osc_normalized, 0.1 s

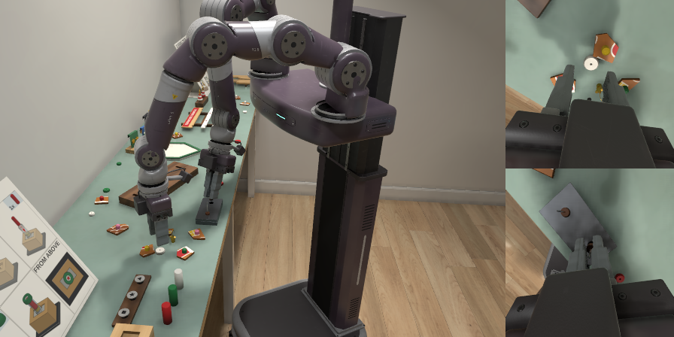R 321 -20 52, 29 18 -94, 54 -84 1, 10. L 506 119 55, 0 0 -100, 11 -99 0, 41. Base. Camera 655 983 678, -37 -81 -46, -91 42 1

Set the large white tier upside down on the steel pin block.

[-0.007, -0.005, -0.009, 0.000, 0.000, 0.000, 0.88, 0.000, 0.000, 0.000, 0.000, 0.000, 0.000, 0.13, 0.000, 0.000, 0.000]
